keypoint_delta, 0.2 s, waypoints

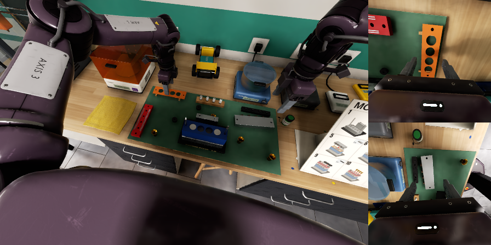R 338 414 335, 0 100 0, -11 0 -99, 70. L -75 540 526, 0 100 0, 24 0 97, 66. Base. Camera 1360, 0 86 51, 100 0 0

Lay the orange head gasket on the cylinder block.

L500505499 B500500500
